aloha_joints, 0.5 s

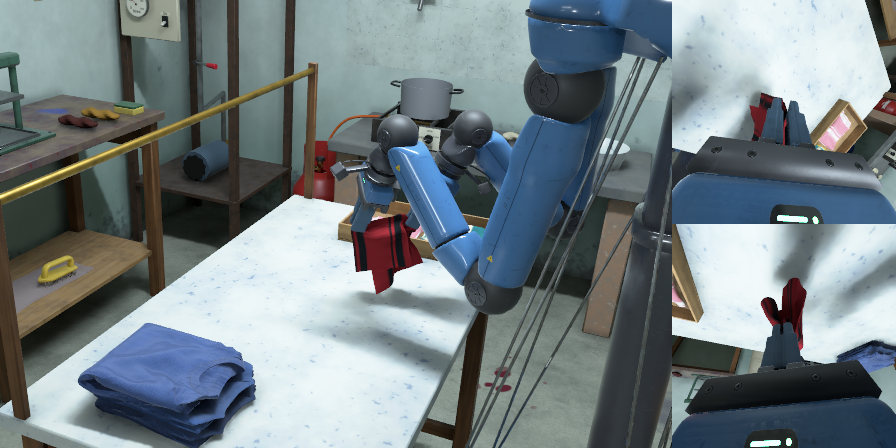R joints -42 -6 143 -12 -113 2, 351 -27 175, 42 12 -90, -51 85 -12, 2. L joints -25 5 131 1 -113 -122, 445 41 177, 36 -19 -92, 47 -81 35, 10. Torso joints 670. Base. Camera -20 1340 759, 34 -86 -39, -92 -39 5
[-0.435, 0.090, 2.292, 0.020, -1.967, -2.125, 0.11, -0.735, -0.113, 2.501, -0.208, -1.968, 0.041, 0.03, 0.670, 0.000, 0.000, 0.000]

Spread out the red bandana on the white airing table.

[-0.371, 0.148, 2.120, 0.009, -1.968, -2.179, 0.06, -0.684, -0.007, 2.300, -0.137, -1.977, 0.020, 0.00, 0.670, 0.000, 0.000, 0.000]
